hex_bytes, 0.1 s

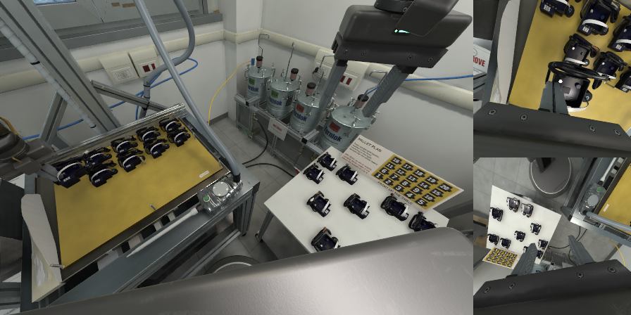R 189 155 240, 0 100 0, -96 0 27, 62. L -571 427 267, -6 100 6, 65 0 76, 2. Base. Head -9 51. Camera 1463, 0 78 63, 100 0 0

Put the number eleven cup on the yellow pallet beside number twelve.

80080080080080080070A8F371D8607FB7F9882FFC800800800800800
